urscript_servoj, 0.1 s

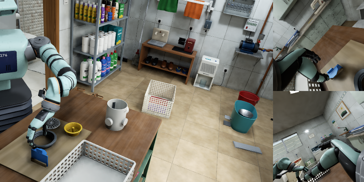R joints 24 48 17 122 -110 43 -132, 519 -247 277, 30 95 -6, 91 -27 30, 81, tips 13 -10 103, 18 89 104, 3 90 105. L joints 88 24 -34 54 -137 92 130, 668 15 131, 0 0 -100, -50 87 0, 50, tips 13 -8 105, 18 -70 106, 4 -70 105. Torso joints 183. Base. Camera 1340 -187 726, -63 62 -47, 62 76 16
servoj([0.4105, 0.8356, 0.2973, 2.1351, -1.9142, 0.7520, -2.3080]) # right
rq_move(0) # right
set_thumb([0.013, -0.010, 0.103]) # right
set_index([0.018, 0.089, 0.104]) # right
set_middle([0.003, 0.090, 0.105]) # right
servoj([1.5341, 0.4120, -0.5870, 0.9343, -2.3857, 1.6006, 2.2685]) # left
rq_move(97) # left
set_thumb([0.013, -0.008, 0.105]) # left
set_index([0.018, -0.070, 0.106]) # left
set_middle([0.004, -0.070, 0.105]) # left
set_torso([0.183])
set_base([0.000, 0.000, 0.0000])

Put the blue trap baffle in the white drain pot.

servoj([1.4806, 0.3994, -0.5894, 0.9459, -2.3895, 1.5538, 2.2731]) # left
rq_move(164) # left
set_thumb([0.013, -0.020, 0.105]) # left
set_index([0.018, -0.059, 0.106]) # left
set_middle([0.004, -0.058, 0.105]) # left
